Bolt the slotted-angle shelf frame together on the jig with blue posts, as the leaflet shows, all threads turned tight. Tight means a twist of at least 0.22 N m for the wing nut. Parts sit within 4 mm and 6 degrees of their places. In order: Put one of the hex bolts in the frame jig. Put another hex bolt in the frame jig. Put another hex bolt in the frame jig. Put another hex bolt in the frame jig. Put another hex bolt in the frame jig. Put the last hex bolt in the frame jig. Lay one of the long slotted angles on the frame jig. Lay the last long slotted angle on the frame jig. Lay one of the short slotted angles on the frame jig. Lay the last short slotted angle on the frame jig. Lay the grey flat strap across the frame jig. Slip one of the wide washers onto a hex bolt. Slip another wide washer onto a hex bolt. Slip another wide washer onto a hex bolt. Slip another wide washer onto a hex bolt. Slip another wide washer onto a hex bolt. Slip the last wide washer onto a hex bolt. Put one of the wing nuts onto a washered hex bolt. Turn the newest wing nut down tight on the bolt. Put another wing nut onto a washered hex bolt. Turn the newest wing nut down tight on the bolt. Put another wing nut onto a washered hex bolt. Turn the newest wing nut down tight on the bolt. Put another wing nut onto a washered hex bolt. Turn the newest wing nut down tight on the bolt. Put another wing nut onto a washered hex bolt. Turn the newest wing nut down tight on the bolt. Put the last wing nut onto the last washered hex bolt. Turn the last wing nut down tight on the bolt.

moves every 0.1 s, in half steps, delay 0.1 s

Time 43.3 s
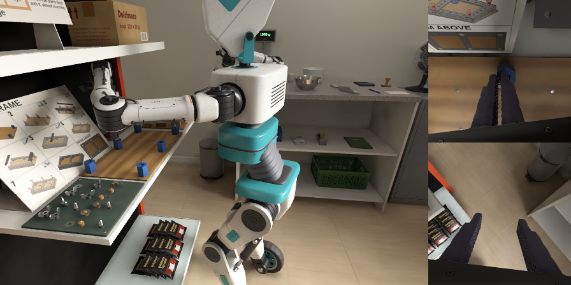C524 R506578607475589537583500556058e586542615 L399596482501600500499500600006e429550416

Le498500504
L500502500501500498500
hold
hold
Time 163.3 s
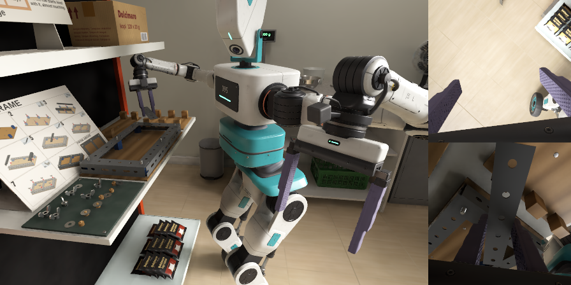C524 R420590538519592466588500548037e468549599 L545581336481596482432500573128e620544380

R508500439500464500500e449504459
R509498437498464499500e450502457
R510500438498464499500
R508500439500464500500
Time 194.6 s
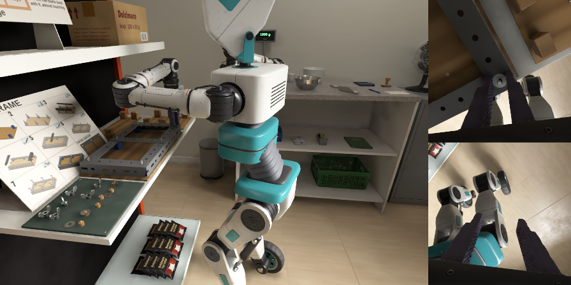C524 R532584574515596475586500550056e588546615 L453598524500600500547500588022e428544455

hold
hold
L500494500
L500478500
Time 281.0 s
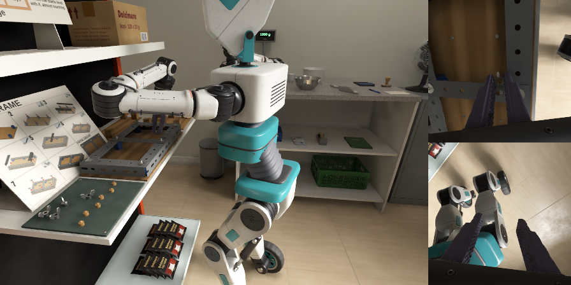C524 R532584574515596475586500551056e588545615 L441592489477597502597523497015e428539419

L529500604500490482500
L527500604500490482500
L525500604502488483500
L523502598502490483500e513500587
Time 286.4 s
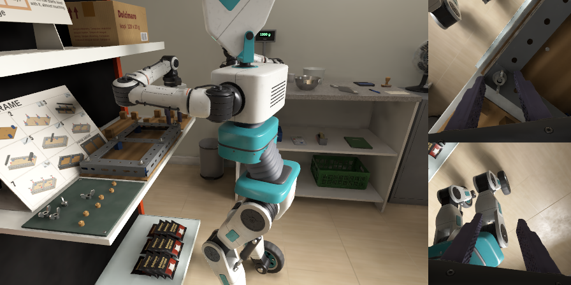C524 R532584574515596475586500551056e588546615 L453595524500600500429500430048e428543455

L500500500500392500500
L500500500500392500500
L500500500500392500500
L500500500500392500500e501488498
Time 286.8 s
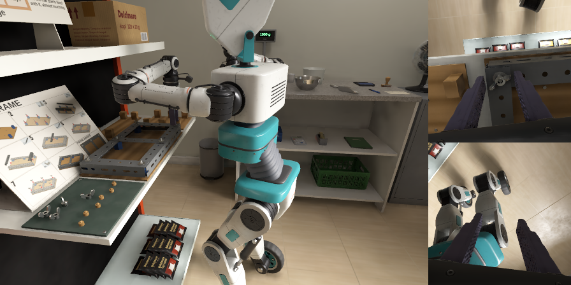C524 R532584574515596475586500551056e588545615 L453595524500600500502500400048e428541454

L500500500500392500500
L500500500500392500500
L500500500499392497500e502486496
L500500500501392498500
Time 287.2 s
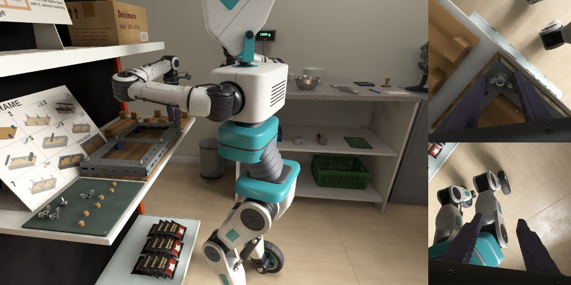C524 R532584574515596475586500551056e588545615 L453595524499600500574501433048e428539454

L500498500500392500500
L500500500498392499500
L500500500500392500500
L500500500500392500500e503480495
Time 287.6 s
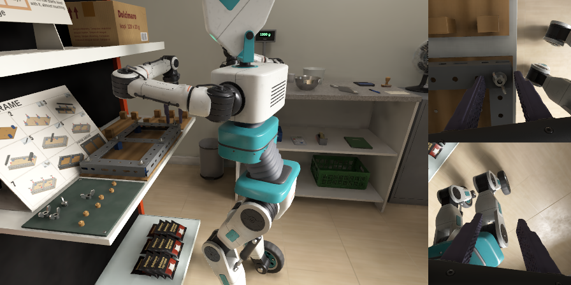C524 R532584574515596475586500551056e588546615 L453595524500600500600500508048e428536454

L500500500500392500500
L500500500500392500500
L500500500500392500500
L500500500500392500500
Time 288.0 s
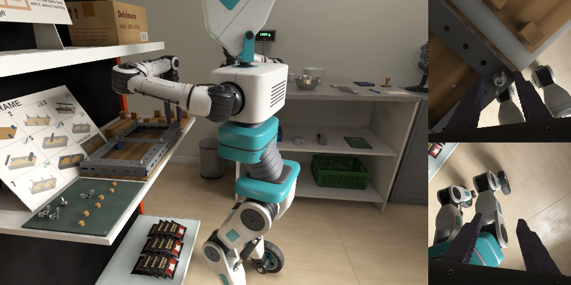C524 R532584574515596475586500551056e588545615 L453595524500600500563500578048e429532453

L500500500500392500500e504482497
L500500500501392498500
L500500500501392498500
L500500500500392500500e505480498
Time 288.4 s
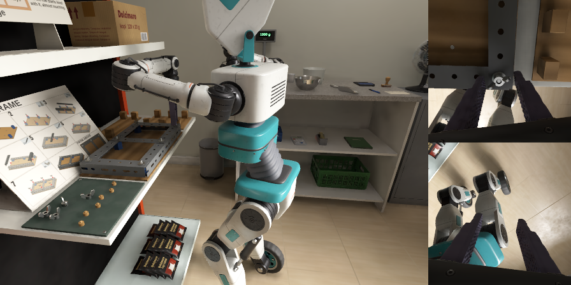C524 R532584574515596475586500551056e588545615 L453595524500600500486500599048e430529453

L499500502500398500460
L500500500500426500460
L500500500500458500460
L500500500500482500500
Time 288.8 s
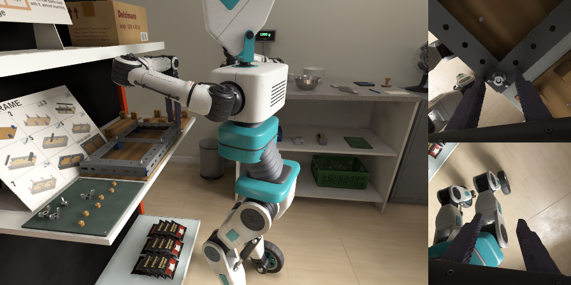C524 R532584574515596475586500551056e588545615 L452595524500600500425500566047e431526452

L499500502500496500470
hold
hold
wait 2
L499500502502546501500
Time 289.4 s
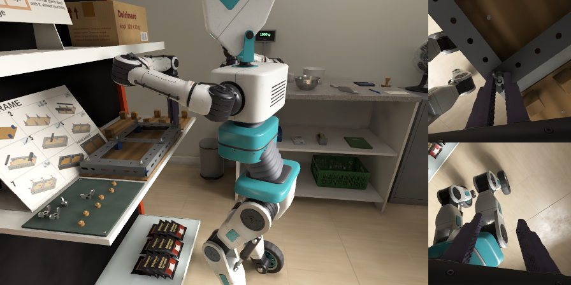C524 R532584574515596475586500551056e588545615 L453595524500600499420501560015e431526453

L499500502502592501500e496512498
L499500502502608501500
L499500502500608500500
L499500502500610500500
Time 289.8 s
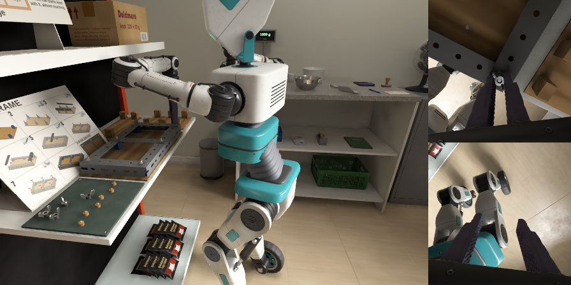C524 R532584574515596475586500551056e588546615 L453595524500600500461500592015e430528453

L499500502500610500500e496514500
L499500502502610501500
L498500504502610501500
L498500504502608501500
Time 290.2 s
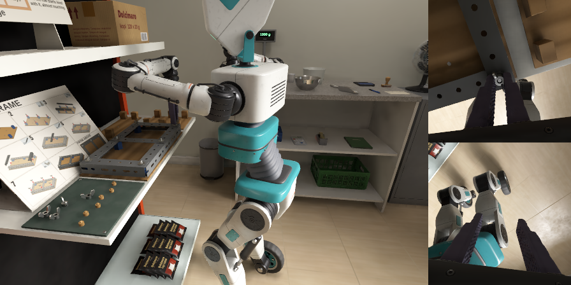C524 R532584574515596475586500551056e588545615 L453595524500600500541500591015e429532453

L498500504502608501500e499508502
L498500504502610501500
L498500504502610501500
L498500504503608499500
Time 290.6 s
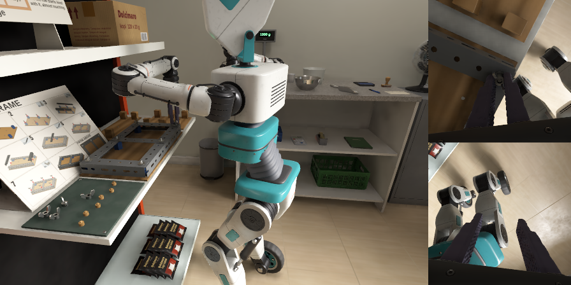C524 R532584574515596475586500551056e588546615 L453595524500600499594500533015e429535454

L498500504503608499500
L498500504502610501500e499508502
L498500504502610501500
L498500504502608501500
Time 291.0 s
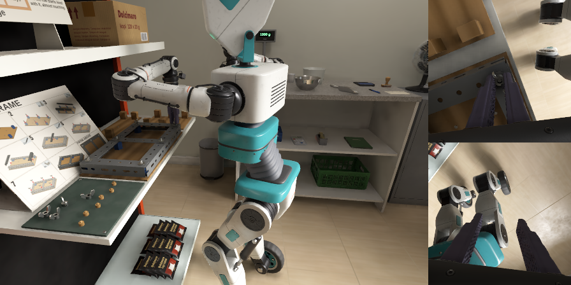C524 R532584574515596475586500550056e588545615 L453595524500600499589499454015e428538454

L500500504503608499500
L500500504503610499500e499504497
L500500504503610499500
L501500503502610501500
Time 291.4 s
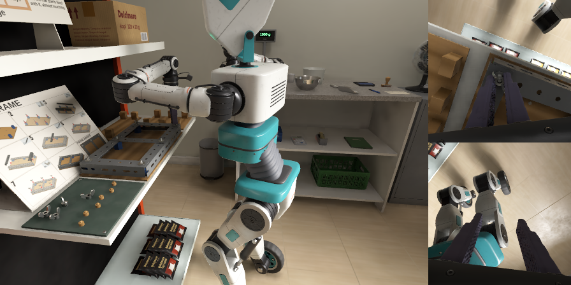C524 R532584574515596475586500551056e588546615 L452595524500600499527499404015e428540455

L501500503502610501500
L501500503503608499500
L501500503501608498500e498510499
L501500503501608498500
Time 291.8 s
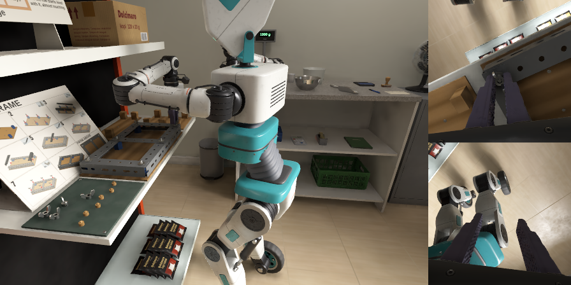C524 R532584574515596475586500551056e588546615 L452595524500600499449499414015e428542455

L501500503503608499500
L499500502503610499500e500504500
L499500502500604500533
L499500502500574500500
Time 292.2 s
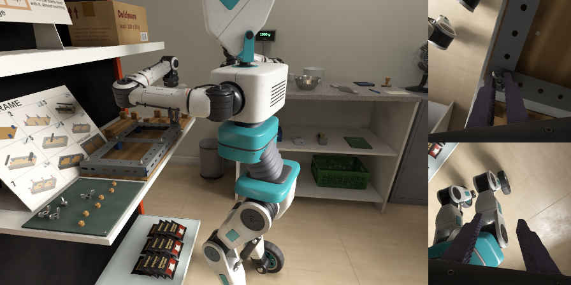C524 R532584574515596475586500551056e588545615 L452595524500600500402500479015e428544455

L499500502502534501500
L499500502502472501500
L500500500500420500500
L501500498500396500500e500488496
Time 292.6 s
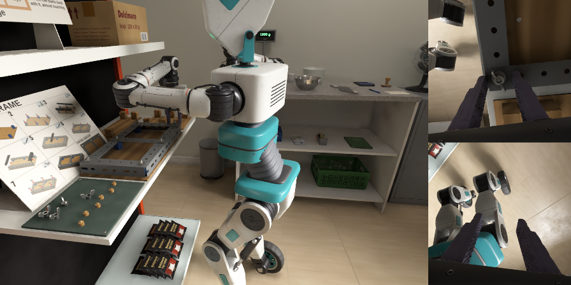C524 R532584574515596475586500550056e588545615 L452595524500600500400500502048e428544455

L501500498500392500500
L500500500500392500500
L500500500500392500500
L500500500500392500500e501488498
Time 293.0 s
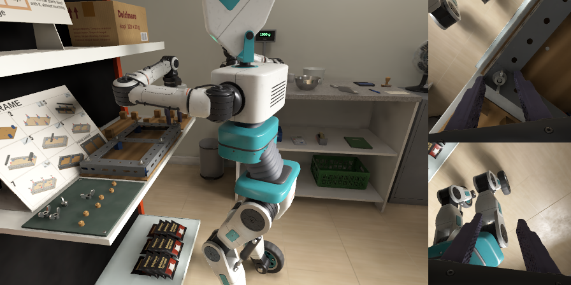C524 R532584574515596475586500551056e588546615 L452595524500600500428500430048e428543455

L500500500500392500500
L500500500500392500500
L500500500500392500500
L500500500500392500500e501488498
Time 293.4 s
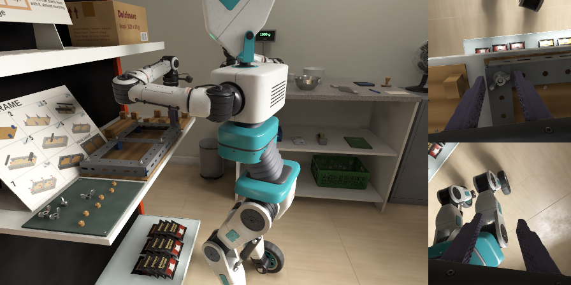C524 R532584574515596475586500551056e588546615 L452595524500600500501500400048e428541455

L500500500500392500500
L500500500500392500500
L500500500501392498500e502486496
L500500500501392498500
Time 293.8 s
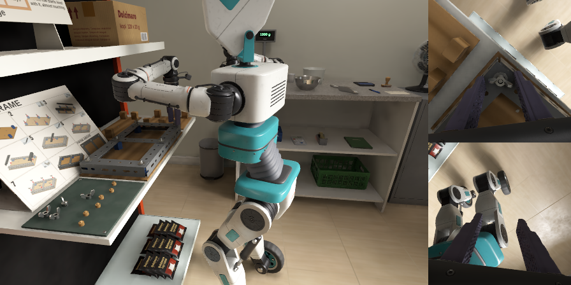C524 R532584574515596475586500551056e588545615 L452595524499600500574500432048e428539454

L500500500500392500500
L500500500498392499500
L500500500498392499500
L500500500500392500500e502484496
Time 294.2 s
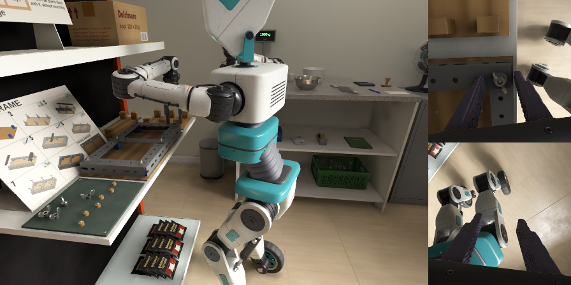C524 R532584574515596475586500551056e588546615 L452595524500600500600500507048e428536454

L500500500500392500500
L500500500500390500500
L500500500500390500500e504484497
L500500500500392500500
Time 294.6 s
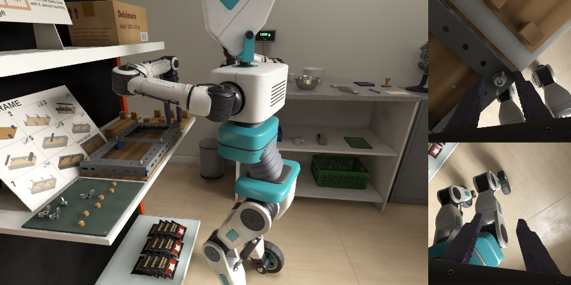C524 R532584574515596475586500551056e588545615 L452595524500600500563500578048e429534453

L500500500500392500500
L500500500500392500500
L500500500500392500500e504480495
L500500500500392500500
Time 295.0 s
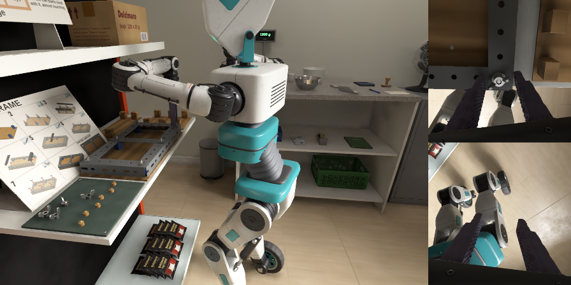C524 R532584574515596475586500551056e588546615 L452595524500600500487500599048e430530453

L500498500500398500460
L500500500500426500460
L500500500502458501460
L500500500500482500500
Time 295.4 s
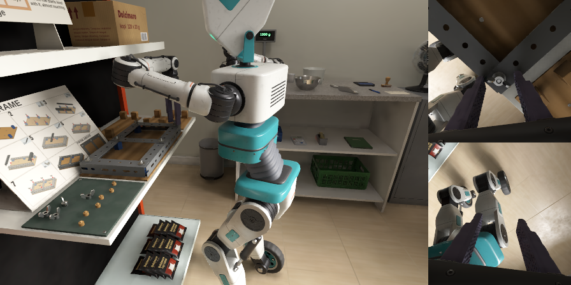C524 R532584574515596475586500551056e588546615 L452595524500600499425500566048e431527453

L499500502500496500467
hold
hold
hold
hold
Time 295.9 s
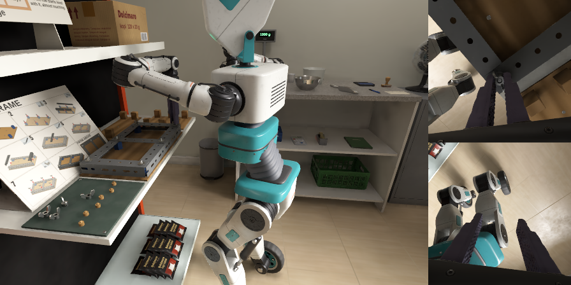C524 R532584574515596475586500551056e588546615 L453595524500600499420500560015e431527453

L499502502502546501500e497504496
L499502502502590501500
L499502502501608498500
L499502502501610498500e496516500
